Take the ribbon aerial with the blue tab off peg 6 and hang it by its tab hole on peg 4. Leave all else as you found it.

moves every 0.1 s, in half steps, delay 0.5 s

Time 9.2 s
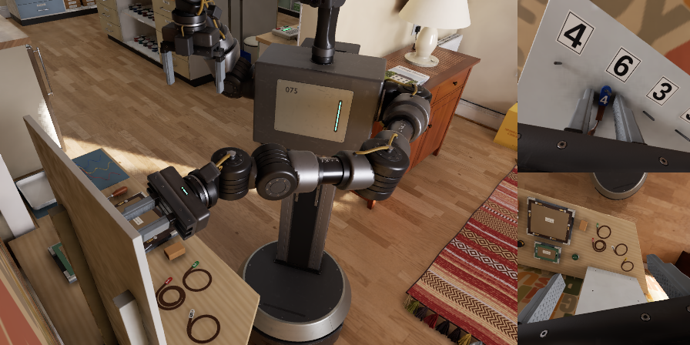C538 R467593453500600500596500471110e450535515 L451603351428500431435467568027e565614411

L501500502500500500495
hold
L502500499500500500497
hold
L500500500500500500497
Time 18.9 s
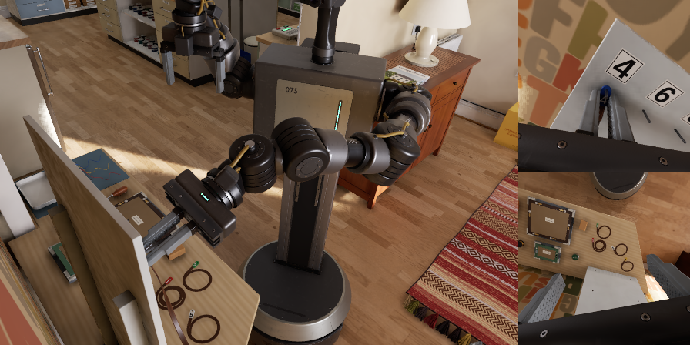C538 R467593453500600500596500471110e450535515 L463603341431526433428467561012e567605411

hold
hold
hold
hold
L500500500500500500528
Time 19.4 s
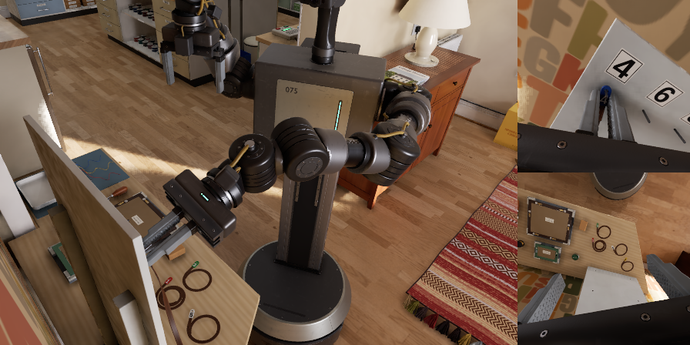C538 R467593453500600500596500471110e450535515 L463603341431526433428467561012e567605411

hold
hold
hold
hold
hold
L504498502
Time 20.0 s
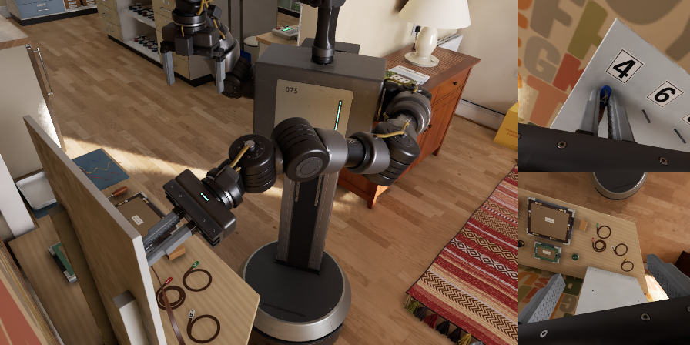C538 R467593453500600500596500471110e450535515 L463603341431526433428467561022e567605411

L513496511
L522492521500500500504
L537486535
L550480545500500500524
L560478556
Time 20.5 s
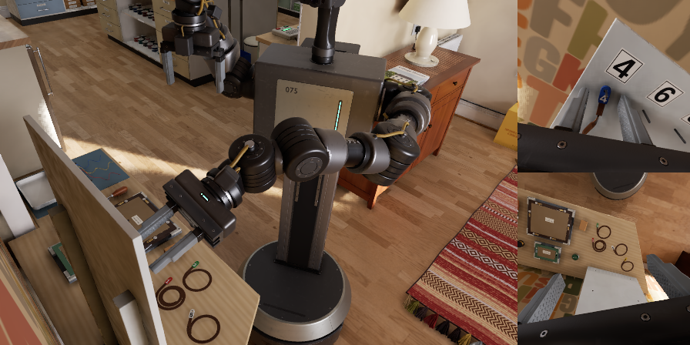C538 R467593453500600500596500471110e450535515 L463603341431526433428467561040e567605411

L563476561500502500524
L559478558
L552480549
L540484538
L527488527
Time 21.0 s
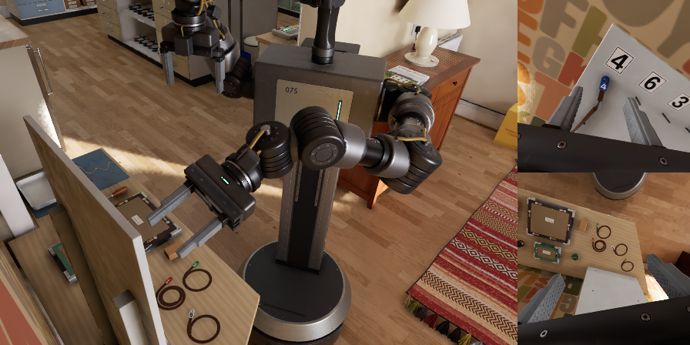C538 R467593453500600500596500471110e450535515 L473599350431525432428467561064e579606406

L513494515
hold
hold
L500500500
hold
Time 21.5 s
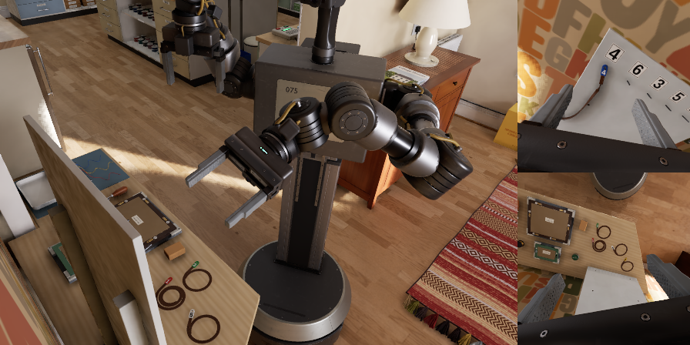C538 R467593453500600500596500471110e450535515 L485595362430525433429467562079e590606403

hold
hold
hold
hold
hold
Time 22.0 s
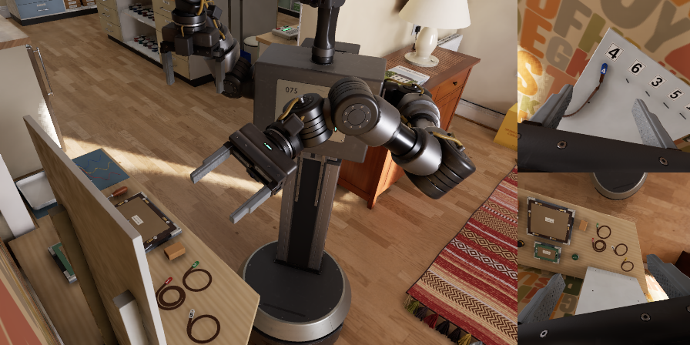C538 R467593453500600500596500471110e450535515 L486594362430526433429467562079e590606403

hold
hold
hold
hold
hold
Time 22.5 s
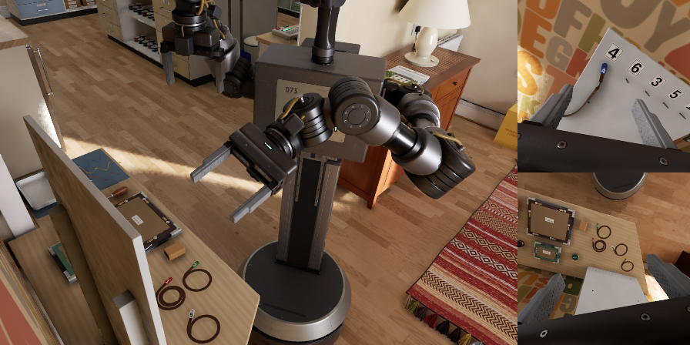C538 R467593453500600500596500471110e450535515 L486594362430526433429467562079e590606403

done
